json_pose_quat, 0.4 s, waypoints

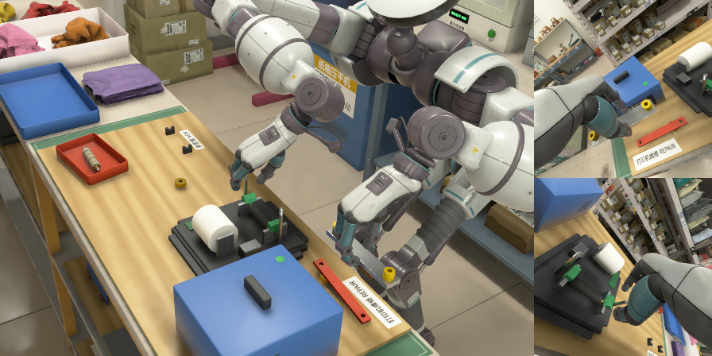R 672 89 972, 4 -38 -93, 100 -5 6, 25, tips 21 27 153, 22 90 155, 9 54 92. L 652 442 1034, 0 0 -100, -100 1 0, 25, tips 21 -35 156, 31 -81 157, 4 -81 157. Base. Camera 1303 1100 1815, -46 -68 -57, -84 54 3
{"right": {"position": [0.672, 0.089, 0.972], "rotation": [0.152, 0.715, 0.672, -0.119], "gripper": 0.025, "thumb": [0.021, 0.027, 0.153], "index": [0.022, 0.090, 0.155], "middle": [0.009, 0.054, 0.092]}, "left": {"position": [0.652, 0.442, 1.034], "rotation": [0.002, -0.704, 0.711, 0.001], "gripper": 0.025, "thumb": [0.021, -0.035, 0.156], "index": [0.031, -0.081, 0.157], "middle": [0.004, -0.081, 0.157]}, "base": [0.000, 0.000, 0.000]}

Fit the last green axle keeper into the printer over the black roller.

{"right": {"position": [0.671, 0.089, 0.938], "thumb": [0.022, 0.027, 0.153], "middle": [0.008, 0.054, 0.093]}, "left": {"position": [0.652, 0.441, 1.035], "gripper": 0.011, "thumb": [0.021, -0.073, 0.144], "index": [0.030, -0.064, 0.152], "middle": [0.006, -0.062, 0.149]}}
